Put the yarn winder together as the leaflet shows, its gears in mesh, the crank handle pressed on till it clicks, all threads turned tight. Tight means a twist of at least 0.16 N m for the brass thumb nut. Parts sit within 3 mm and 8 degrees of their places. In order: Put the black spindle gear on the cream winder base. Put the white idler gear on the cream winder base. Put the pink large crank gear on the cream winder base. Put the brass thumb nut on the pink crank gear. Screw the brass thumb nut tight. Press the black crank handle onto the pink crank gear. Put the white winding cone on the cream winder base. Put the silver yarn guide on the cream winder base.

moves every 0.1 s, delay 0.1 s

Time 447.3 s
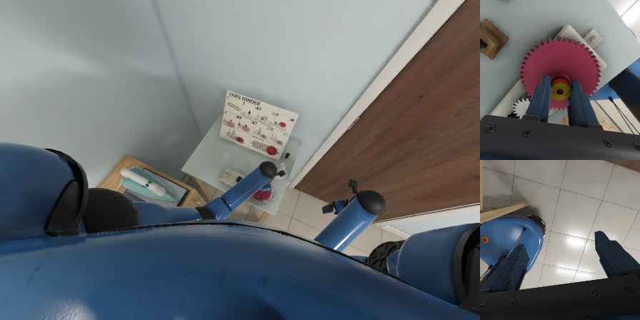C562 R611685286508599508600492498094e551650229 L533711320500600500498500400026e472648270 E509562

L500500500500547500500
L500500500500553500500
L500500500500554500500
L500500500499554500500
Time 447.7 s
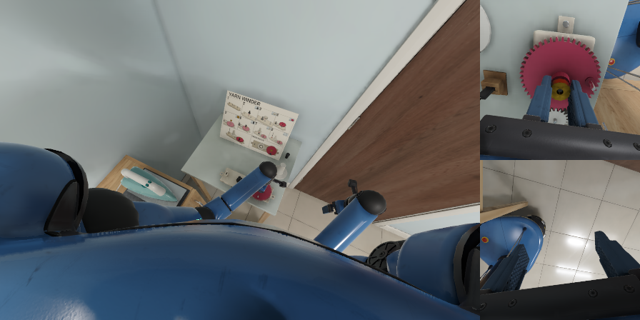C562 R611685286508599508600492498094e551650229 L534711320500600500426500433026e472648270 E509562

L500500499499554500500
L500500500500554500500
L500500500500554500500
L500500500500554500500
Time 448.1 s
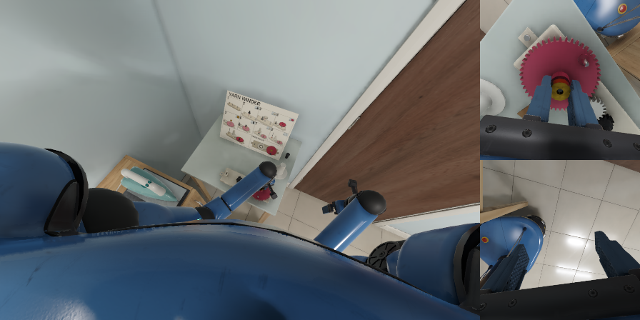C562 R611685286508599508600492498094e551650229 L534711320500600500400500509026e472648270 E509562

L500500500500555500500
L500500500500554500500
L500500500500554500500
L500500500500554500500
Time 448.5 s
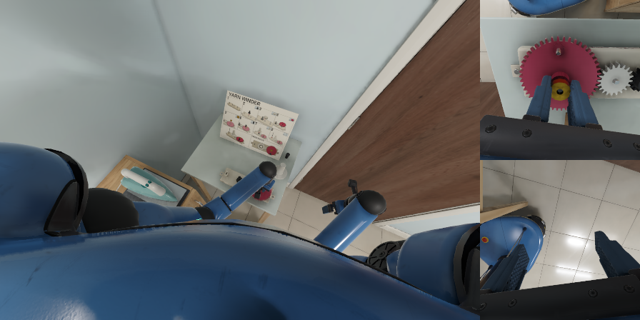C562 R611685286508599508600492498094e551650229 L534711320500600500432500573026e471648270 E509562

L500500500500554500500
L500500500500554500500
L500500500500555500500
L500500500500554500500
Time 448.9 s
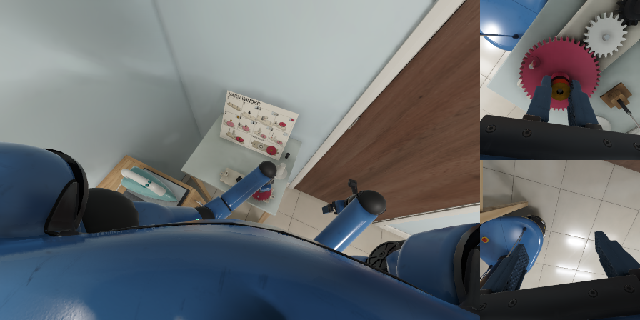C562 R611685286508599508600492498094e551650230 L534711320500600500519500598026e472648270 E509562

L500500500500554500500
L500500500500554500500
L500500500500554500500
L500500500500554500500
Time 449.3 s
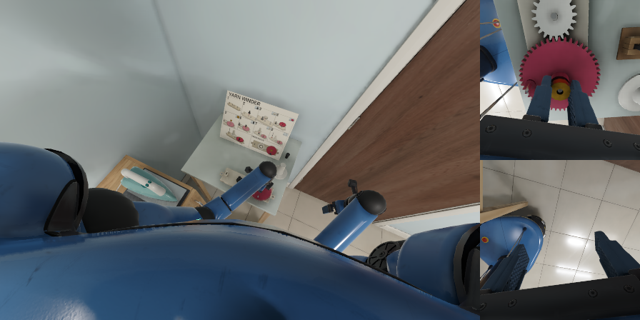C562 R611685286508599508600492498094e551650230 L534711320500600500586500552026e472648270 E509562

L500500500500555500500
L500500500500555500500
L500500500500554500500
L500500500500554500500
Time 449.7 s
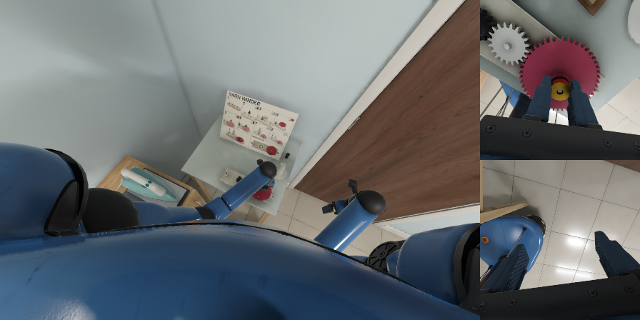C562 R611685286508599508600492498094e551650229 L534711320500600500598500481026e472648270 E509562

L500500500500550500500
L500500500500531500500
hold
L500500500500502500500
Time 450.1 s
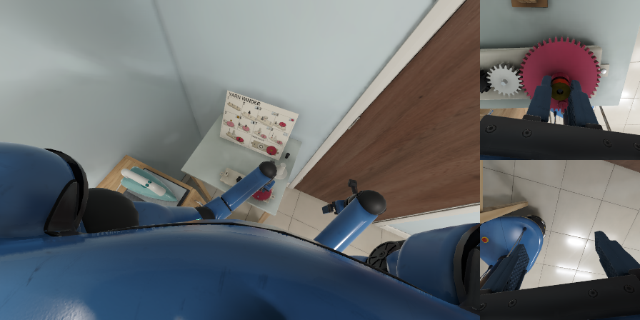C562 R611685286508599508600492498094e551650230 L534711320500600500578500438026e472648270 E509562

hold
hold
L500500500500499500510
L500500500500498500500
L500500500500493500500
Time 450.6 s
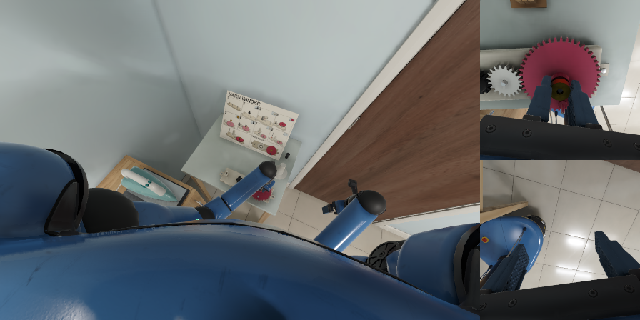C562 R611685286508599508600492498094e551650230 L534711320500600500580500439032e472648270 E509562

L500500500500485500500
L500500500500469500500
L500499500500454500500
L500499499500448500500
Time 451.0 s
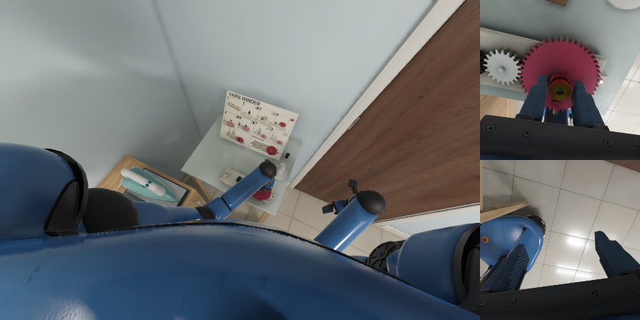C562 R611685286508599508600492498094e551650229 L534711320500600500599500489036e472648270 E509562

L500500499500446500500
L500500500500446500500
L500500500500447500500
L500500500500447500500
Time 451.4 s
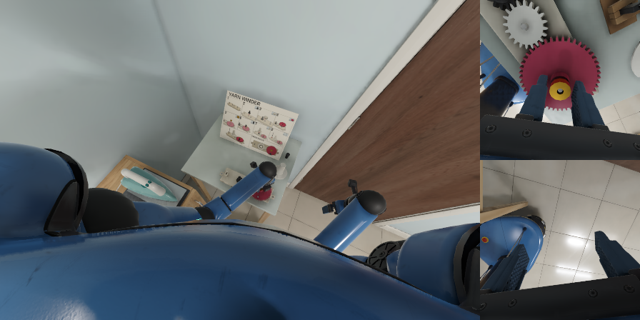C562 R611685286508599508600492498094e551650229 L534711320500600500582500558036e471648270 E509562

L500500500500447500500
L500499500500446500500
L500499500500446500500
L500500500500447500500
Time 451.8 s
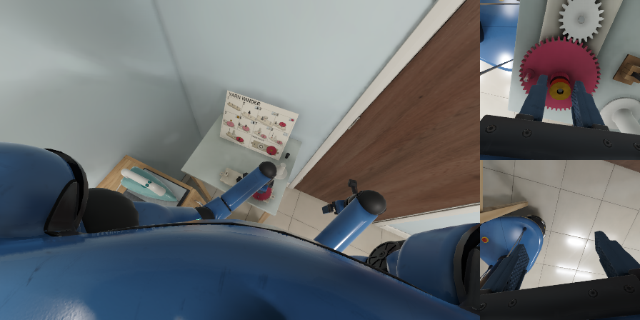C562 R611685286508599508600492498094e551650229 L534711320500600500513500599036e471648270 E509562

L500500500500447500500
L500500500500446500500
L500500500500446500500
L500499500500447500500
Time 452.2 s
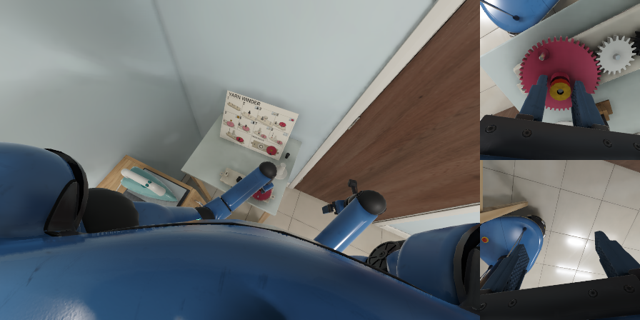C562 R611685286508599508600492498094e551650229 L534711320500600500428500570036e472648270 E509562

L500499500500447500500
L500500500500446500500
L499500500500446500500
L500500500500446500500
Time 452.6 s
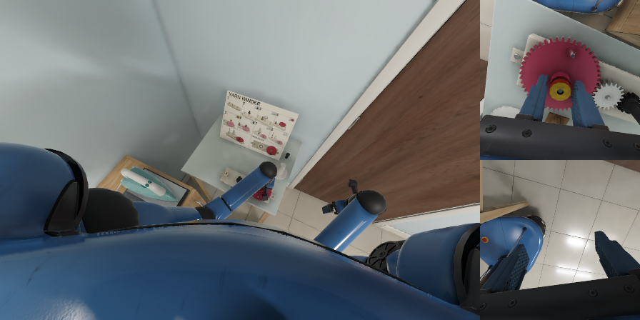C562 R611685286508599508600492498094e551650229 L533711320500600500400500494036e472648270 E509562

L500500500500447500500
L500500500500447499500
L500500500500447499500
L500500499500446500500
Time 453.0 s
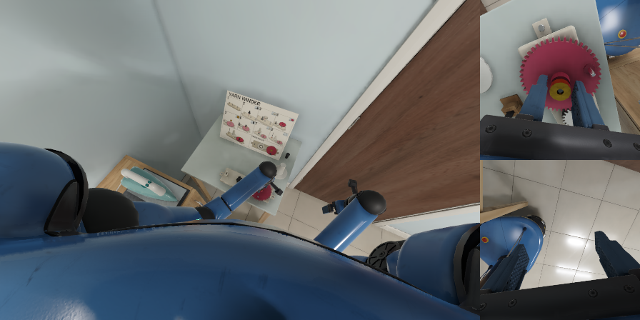C562 R611685286508599508600492498094e551650229 L534711320500600500437500423036e471648270 E509562

L500499500500446500500
L500499500500447500500
L500500500500450500500
L500500500500469500500
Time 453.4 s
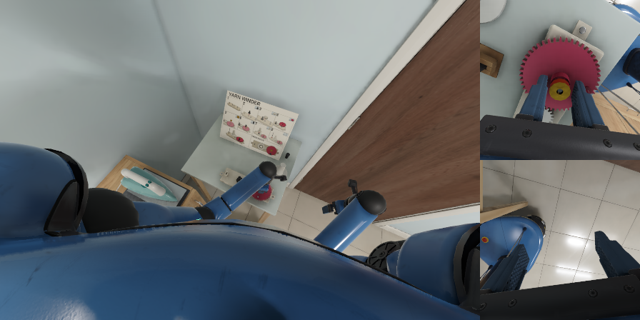C562 R611685286508599508600492498094e551650229 L534711320500600500507500400036e472648270 E509562

hold
hold
hold
L500500500500500500479
L500500500500501500500
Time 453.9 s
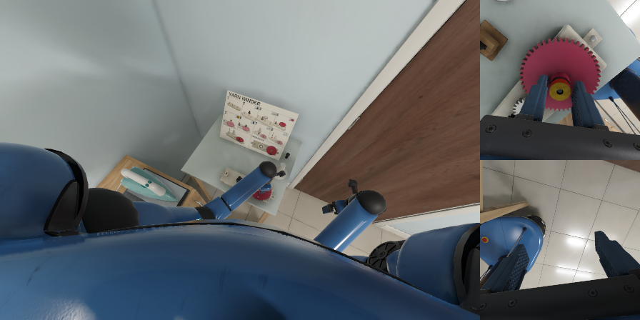C562 R611685286508599508600492498094e551650229 L534711320500600500511500401036e472648270 E509562

L500500500500507500500
L500499500500515500500
L500499499500531500500
L500500500500546500500
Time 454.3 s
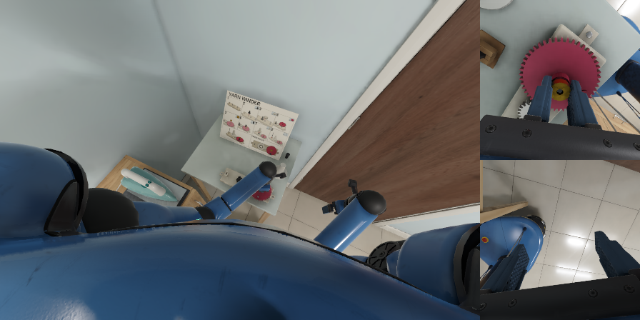C562 R611685286508599508600492498094e551650229 L533711320500600500484500401025e472648270 E509562

L500500500500553500500
L500500500500554500500
L500500500500553500500
L500500500500554500500
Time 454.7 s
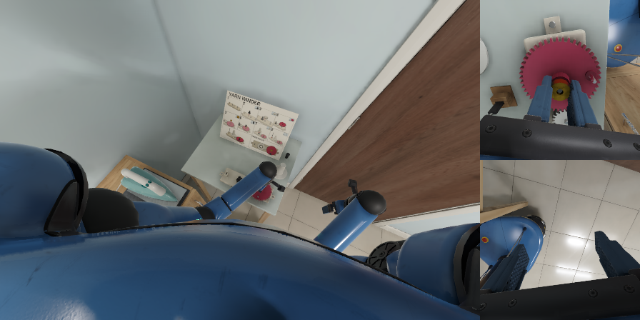C562 R611685286508599508600492498094e551650230 L534711320500600500417500444025e472648270 E509562

L500500500500554500500
L500500500500554500500
L500500500500553500500
L500500500500553500500
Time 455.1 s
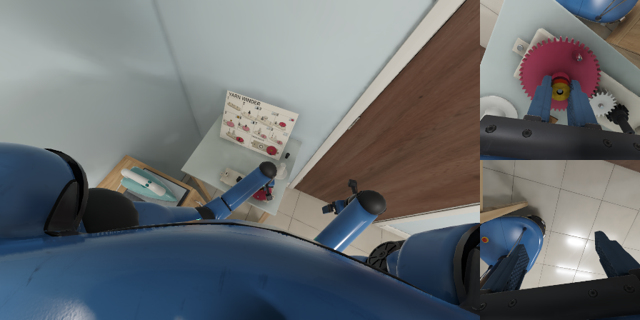C562 R611685286508599508600492498094e551650230 L534711320500600500406500533025e472648270 E509562

L500500500500554500500
L500500500500554500500
L500500500500554500500
L500500500500553500500
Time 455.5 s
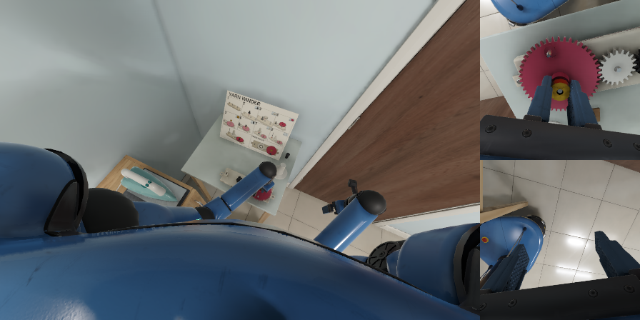C562 R611685286508599508600492498094e551650229 L533711320500600500452500588025e472648270 E509562

L500500500500553500500
L500500500500554500500
L500500500500554500500
L500500500500553500500
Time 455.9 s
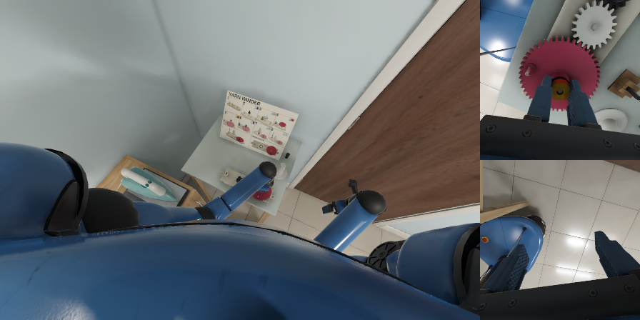C562 R611685286508599508600492498094e551650229 L533711320500600500541500591025e471648270 E509562

L500500500500553500500
L500500499500554500500
L500500499500554500500
L500500499500554500500
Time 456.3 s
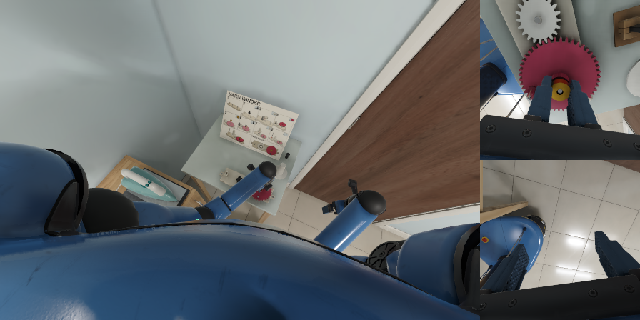C562 R611685286508599508600492498094e551650229 L534712320500600500595500532025e471648270 E509562

L500500499500554500500
L500500499500553500500
L500500499500553500500
L500500499500550500500
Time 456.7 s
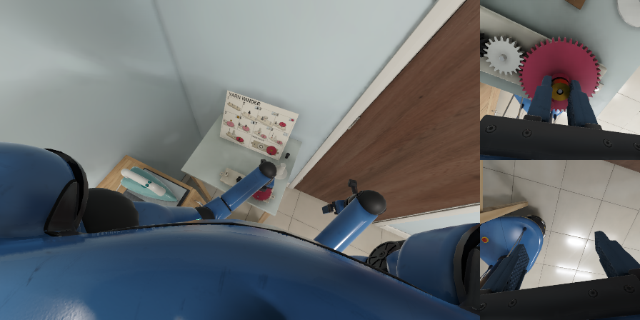C562 R611685286508599508600492498094e551650229 L534712320500600500588500453025e472648270 E509562

L500500499500531500500
L500499500500511500500
hold
hold
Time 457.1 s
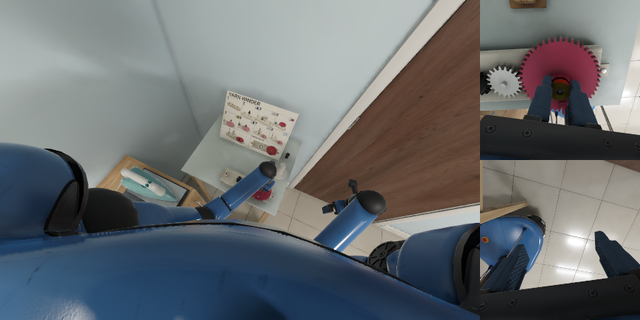C562 R611685286508599508600492498094e551650229 L534712320500600500578500437025e472648270 E509562

hold
hold
L500499499
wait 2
L500498499500499500511
L500498499500498500500
L500498499500493500500
L500498499500485500500
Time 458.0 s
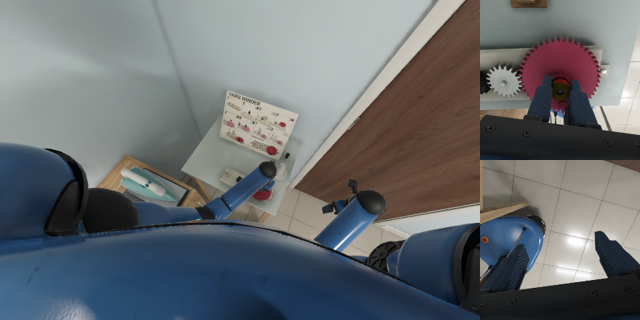C562 R611685286508599508600492498094e551650229 L534711320500600500583500444030e471648270 E509562

L500498499500469500500
L500500500500454500500
L500500500500448500500
L500500501500446500500
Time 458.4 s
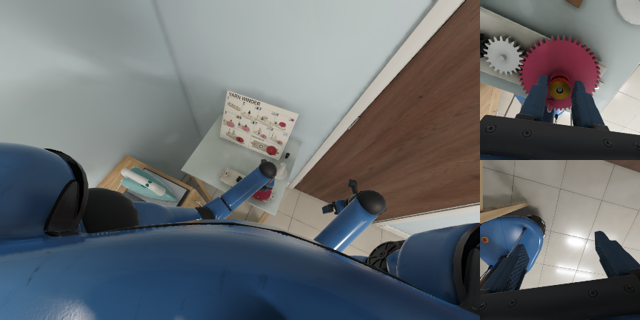C562 R611685286508599508600492498094e551650230 L534711320500600500600500510036e471648270 E509562

L500500500500446500500
L500500500500447500500
L500500500500447500500
L500500500500446500500
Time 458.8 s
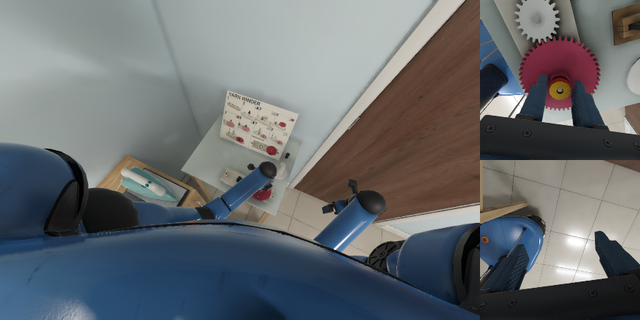C562 R611685286508599508600492498094e551650229 L534711320500600500568500573036e471648270 E509562

L500499500500446500500
L500499500500447500500
L500500500500447500500
L500500500500446500500
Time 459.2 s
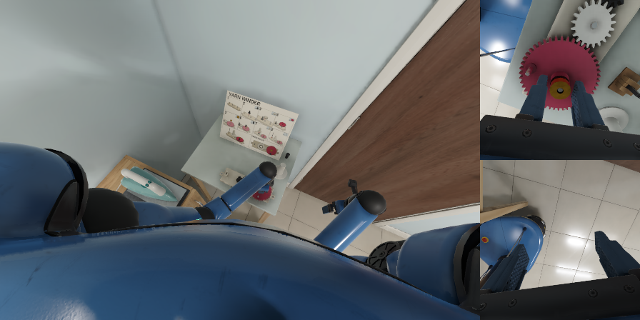C562 R611685286508599508600492498094e551650229 L534711320500600500482500598036e471648270 E509562

L500500500500446500500
L499500500500446500500
L499500500500446500500
L500500500500447500500
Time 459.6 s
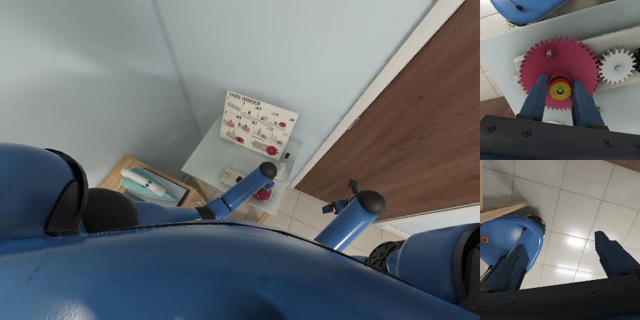C562 R611685286508599508600492498094e551650229 L533711320500600500415500553036e472648270 E509562

L500499500500447500500
L500499499500447499500
L500500499500446499500
L500500500500446500500
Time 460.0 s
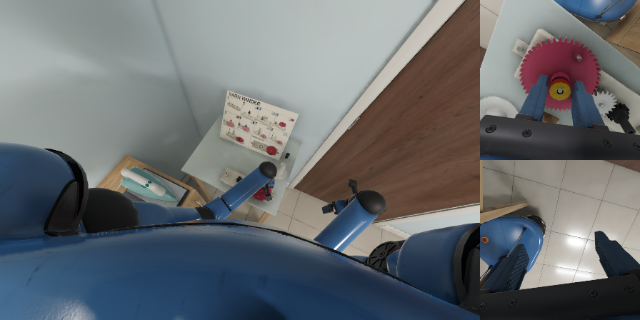C562 R611685286508599508600492498094e551650229 L533711320500600500401500484036e471648270 E509562

L500500500500447500500
L500500500500447500500
L500500500500446500500
L500499500500446500500
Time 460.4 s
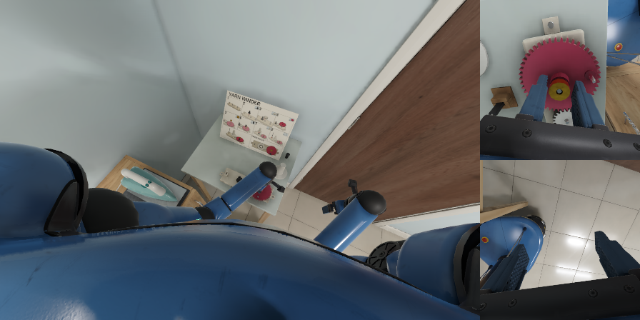C562 R611685286508599508600492498094e551650229 L534711320500600500445500417036e472648270 E509562

L500499500500447500500
L500500500500451500500
L500500500500469500500
hold
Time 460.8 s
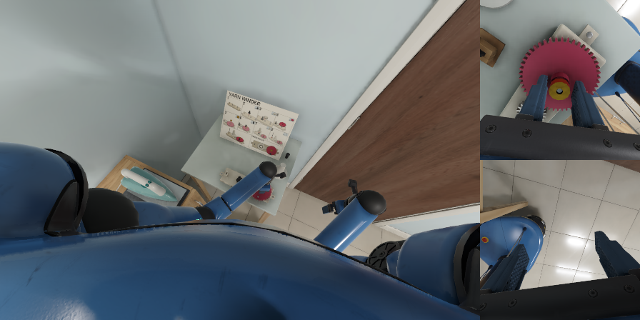C562 R611685286508599508600492498094e551650229 L534711320500600500509500400036e472648270 E509562

hold
L500500500500500500500
hold
L500500500500500500479
hold
L500500500500502500500
L500499500500507500500
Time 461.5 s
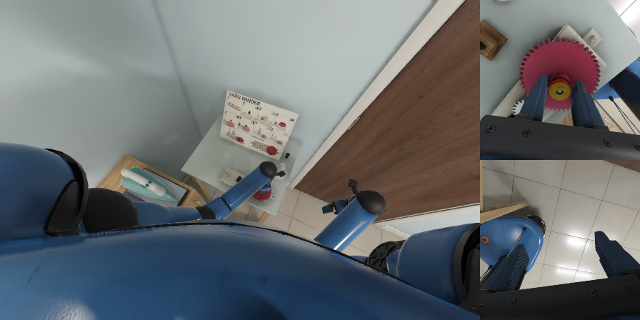C562 R611685286508599508600492498094e551650229 L534711320500600500509500400036e472648270 E509562

L500499500500515500500
L500500499500531500500
L500500499500546500500
L500500500500552500500
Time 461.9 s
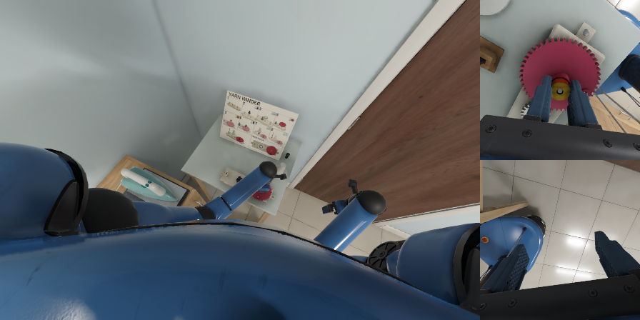C562 R611685286508599508600492498094e551650229 L534711320500600500464500407026e472648270 E509562

L500500500500553500500
L500500500500554499500
L500500500500554499500
L500500500500554500500
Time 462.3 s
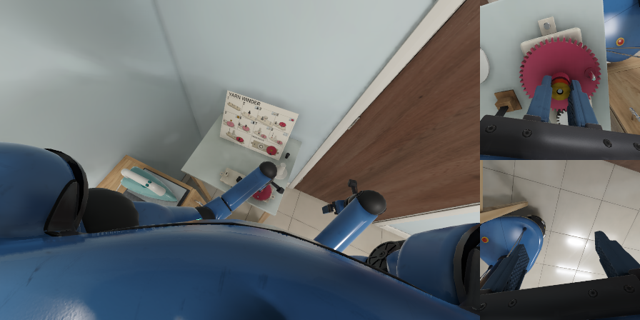C562 R611685286508599508600492498094e551650230 L534711320500600500407500463025e471648270 E509562

L500500500500553500500
L500500500500553500500
L500500500500554500500
L500500500500554500500
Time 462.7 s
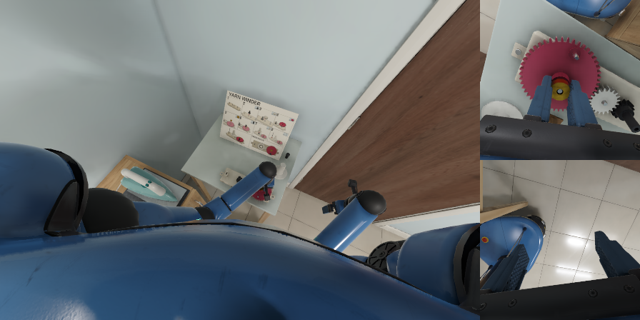C562 R611685286508599508600492498094e551650230 L534711320500600500410500543025e472648270 E509562

L500500500500554500500
L500500500500553500500
L500500500500553500500
L501500500500554500500
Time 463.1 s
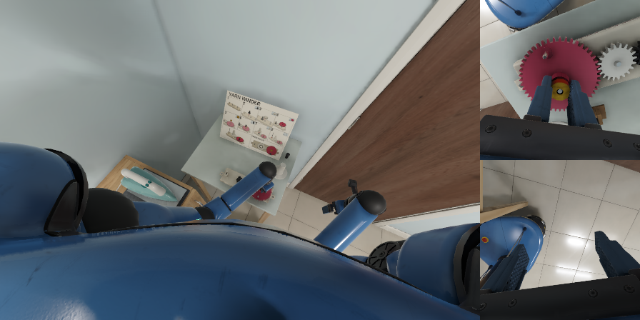C562 R611685286508599508600492498094e551650229 L533711320500600500461500592025e472648270 E509562

L501500500500554500500
L501500499500554500500
L500500499500554500500
L500500499500553500500
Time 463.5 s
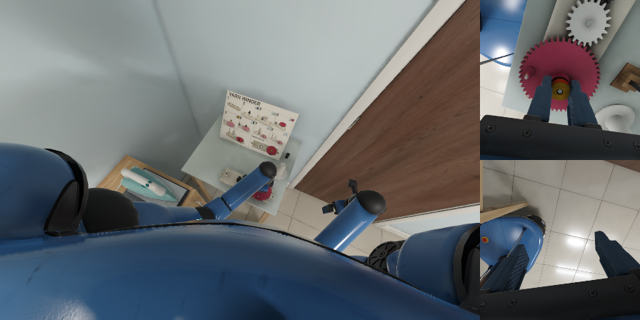C562 R611685286508599508600492498094e551650229 L534711320500600500541500591025e472648270 E509562

L500500499500553500500
L500500499500554500500
L500500499500554500500
L500500499500554500500
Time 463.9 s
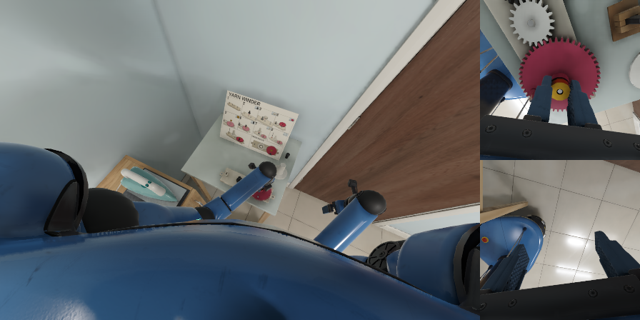C562 R611685286508599508600492498094e551650229 L533712320500600500598500522025e472648270 E509562

L500500499500554500500
L500500499500553500500
L500500499500550500500
L500500499500531500500
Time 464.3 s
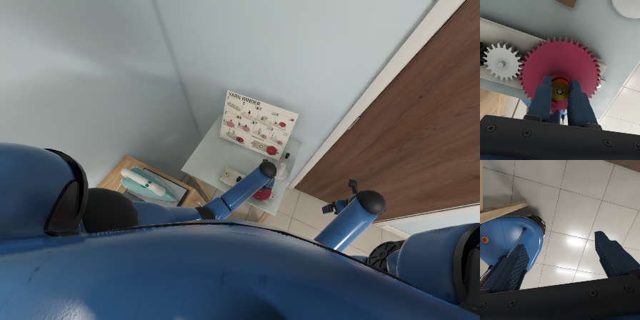C562 R611685286508599508600492498094e551650229 L534712320500600500588500452025e472648270 E509562

L500500499500510500500
hold
hold
L500499499500500500511
L500499499500498500500
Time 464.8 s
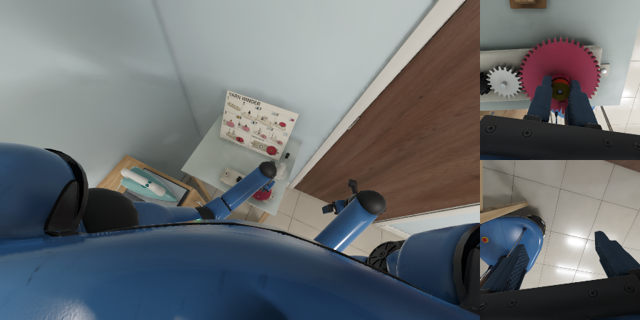C562 R611685286508599508600492498094e551650229 L534712320500600500578500437025e472648270 E509562

L500500499500493500500
L500500499500484500500
L500499499500468500500
L500499500500453500500
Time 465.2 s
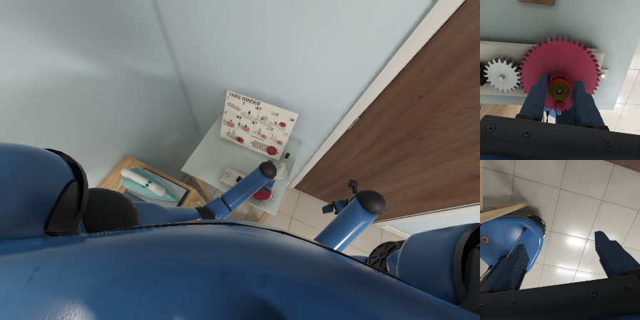C562 R611685286508599508600492498094e551650230 L534712320500600500592500460036e471648270 E509562

L500500501500446500500
L500500501500445500500
L500500500500445500500
L500499500500445500500
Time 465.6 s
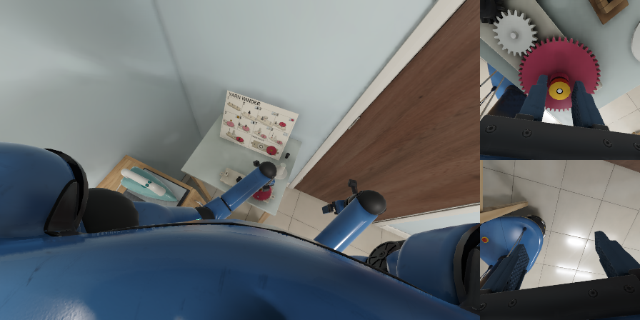C562 R611685286508599508600492498094e551650229 L534712320500600500586500551036e471648270 E509562

L500499500500446500500
L500500500500445500500
L500500500500445500500
L500500500500445500500
